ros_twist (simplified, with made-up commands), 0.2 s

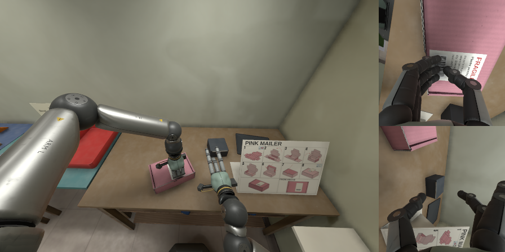R 462 -117 180, 91 8 -42, 40 16 90, 65, tips 0 -42 145, 23 103 129, 0 40 147, -23 102 129. L 491 68 86, 0 0 -100, 93 38 0, 4, tips 0 12 144, 23 -11 147, 0 -11 146, -23 -11 147. Base. Head 0 41. Camera 138 0 732, 75 0 -66, 0 -100 0

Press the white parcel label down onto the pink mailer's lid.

right_twist: {linear: {x: 0.000, y: 0.000, z: 0.000}, angular: {x: 0.00, y: 0.00, z: 0.00}}
right_gripper: {position: 0.065}
right_thumb: {thumb_x: 0.000, thumb_y: 0.000, thumb_z: 0.000}
right_index: {index_x: 0.000, index_y: 0.000, index_z: 0.000}
right_middle: {middle_x: 0.000, middle_y: 0.000, middle_z: 0.000}
right_ring: {ring_x: 0.000, ring_y: 0.000, ring_z: 0.000}
left_twist: {linear: {x: -0.002, y: 0.003, z: 0.011}, angular: {x: 0.00, y: 0.00, z: 0.00}}
left_gripper: {position: 0.006}
left_thumb: {thumb_x: 0.000, thumb_y: 0.000, thumb_z: 0.000}
left_index: {index_x: 0.000, index_y: 0.000, index_z: 0.000}
left_middle: {middle_x: 0.000, middle_y: 0.000, middle_z: 0.000}
left_ring: {ring_x: 0.000, ring_y: 0.000, ring_z: 0.000}
cmd_vel: {linear: {x: 0.000, y: 0.000}, angular: {z: 0.00}}
head: {pan: 0.00, tilt: 0.00}
